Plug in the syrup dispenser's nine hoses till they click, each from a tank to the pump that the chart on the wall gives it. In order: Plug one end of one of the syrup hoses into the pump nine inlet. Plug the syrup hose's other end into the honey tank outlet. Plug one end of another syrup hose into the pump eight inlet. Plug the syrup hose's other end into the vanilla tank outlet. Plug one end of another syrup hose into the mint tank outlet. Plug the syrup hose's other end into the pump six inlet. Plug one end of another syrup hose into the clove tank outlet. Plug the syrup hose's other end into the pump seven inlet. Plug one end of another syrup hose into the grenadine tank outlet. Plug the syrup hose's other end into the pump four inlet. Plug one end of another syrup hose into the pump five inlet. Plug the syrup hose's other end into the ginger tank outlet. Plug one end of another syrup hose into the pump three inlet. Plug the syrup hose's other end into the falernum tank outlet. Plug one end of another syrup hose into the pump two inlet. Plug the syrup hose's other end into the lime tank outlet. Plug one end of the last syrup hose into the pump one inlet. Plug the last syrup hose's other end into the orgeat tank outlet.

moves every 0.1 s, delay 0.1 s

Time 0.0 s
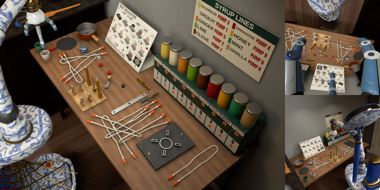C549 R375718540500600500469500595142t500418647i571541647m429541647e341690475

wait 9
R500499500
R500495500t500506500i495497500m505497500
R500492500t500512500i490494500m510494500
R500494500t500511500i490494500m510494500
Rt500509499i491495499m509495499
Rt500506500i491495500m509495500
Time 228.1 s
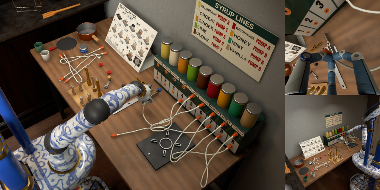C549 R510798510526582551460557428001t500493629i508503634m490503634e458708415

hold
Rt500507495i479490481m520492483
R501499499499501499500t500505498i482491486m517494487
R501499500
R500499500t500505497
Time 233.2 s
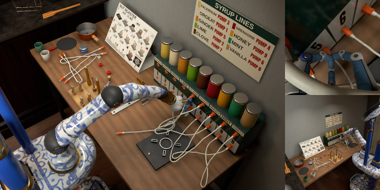C549 R563815496562577513450552431001t500493630i508503636m490502635e470725445

R498500498t500506495i483492483m517494484
Rt500496500i496500493m504501493
Rt500490502i507506497m495506497
R497499497t500490503i508507498m493507498
R497499498t500492503i509507500m493508500
R497499499i507505500m497504501
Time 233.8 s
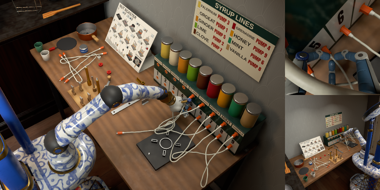C549 R562815495562578513450552431016t500484632i513508632m486507632e469724444

R495493499t500499500
R490486500501500500500m501500501
R485484506504501502500i501501501
R481485512507503504500i500500501
R475487517511504506500i499499501
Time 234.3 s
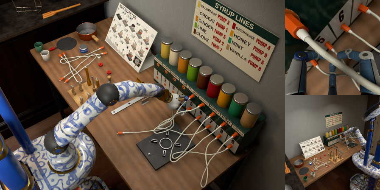C549 R557810497561578516448554434023t500482632i519511632m484509633e466720443

R469487521512503507500i498499500
R466484519508502505500i498498500
R465483516i498498500
R467485511499499501500
R472488506496496502500
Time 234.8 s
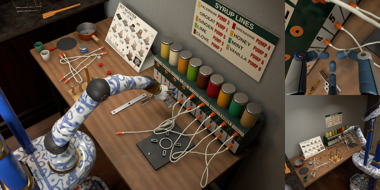C549 R539802507556580524441558443021t500482632i516509633m485509633e457711441

R480494500491488504500
R485500494486481507500
R486504489484476508500
R484504487485474508500
R481505484486473509500
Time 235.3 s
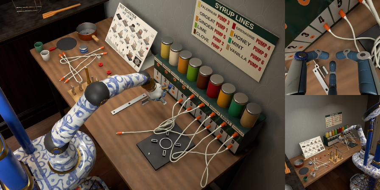C549 R528800504541589520459538417020t500482632i516509633m485509633e457708435

R480506482487473510500
R478506481489472510500
R476507480490471510500
R475507479491471510500
R474508478493471511500
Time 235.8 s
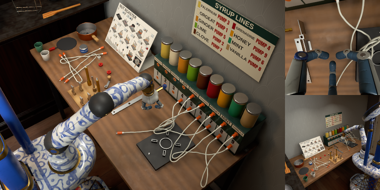C549 R515803494517597515504514401020t500482632i516509633m485509633e462711423

R473508478494471511500
R474508478496471511500
R474509478497471512500e509511481
R474509478499471513500e509512482
R473508479500471513500e510515481
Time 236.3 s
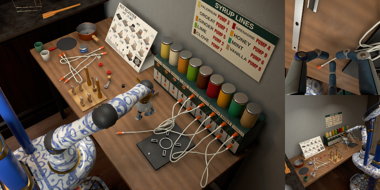C549 R499808482491599508554512417020t500482632i516509633m485509633e466715412

R475508479502471513500e512518481
R476509480503471513500
R478509482504472514500
R480508484506473514500
R482508486508473514500
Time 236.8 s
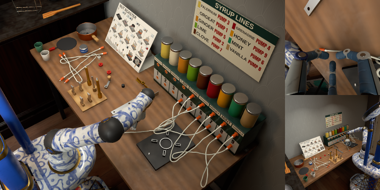C549 R486812471466594502584532457020t500482632i516509633m485509633e472724403

R484508487509473515500
R487508490509475514500
R491508493508481512500
R494507495506487509500
R497504498503493504500
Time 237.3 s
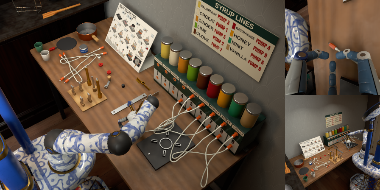C549 R478816465445583497583556502020t500482632i516509633m485509633e479739397

R499502500501498501500
hold
hold
R496507502
R492514504
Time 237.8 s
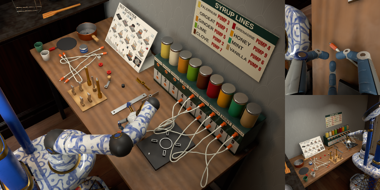C549 R477817465443582496582557506020t500482632i516509633m485509633e480742397

R491517505
R492518504
R495517502
R497514500
R498508500
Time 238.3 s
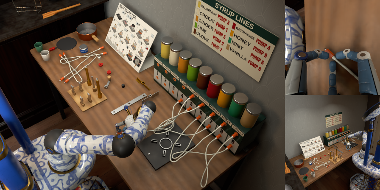C549 R473827467443582496582557506020t500482632i516509633m485509633e482746398

Ri497500500m502499500
Rt500500501i495499500m504498500
hold
Ri496499500m504499500
Rt500499501i496499500m504499500
